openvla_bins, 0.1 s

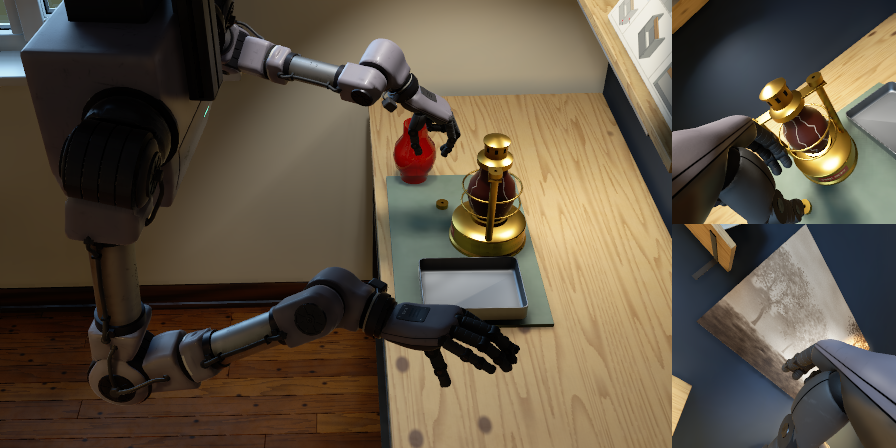R 194 197 1241, 63 75 18, 68 -43 -59, 96, tips 15 -12 123, 26 105 124, 5 106 125, -16 106 122, -40 102 103. L 197 -154 1840, 2 78 62, -100 3 0, 37, tips 15 -21 124, 23 -72 126, 5 -72 125, -11 -40 66, -27 -38 59. Base. Camera 1230, -2 -78 -62

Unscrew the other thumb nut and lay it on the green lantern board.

128 128 128 128 128 128 255 128 128 128 128 128 128 128 128 128 128 128 128 128 128 128 130 126 119 129 140 136 97 128 128 128 128 128 128 128 128 128 128 128 128 128 128 128 128 128 128
